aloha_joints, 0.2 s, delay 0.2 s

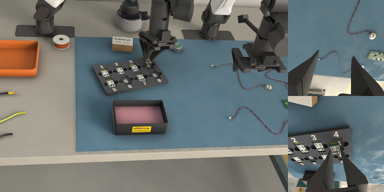R joints 62 26 90 56 106 44, 257 30 40, 30 -2 -95, -28 95 -11, 21. L joints 1 24 77 79 91 0, 397 297 113, 1 2 -100, 2 100 2, 75. Camera 1193 -209 748, -72 19 -67, 14 98 13
[0.022, 0.421, 1.341, 1.373, 1.594, -0.003, 1.00, 1.080, 0.457, 1.567, 0.984, 1.852, 0.762, 0.28]

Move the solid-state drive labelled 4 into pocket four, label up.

[0.022, 0.421, 1.341, 1.373, 1.594, -0.003, 1.00, 1.082, 0.474, 1.571, 0.963, 1.852, 0.765, 0.27]
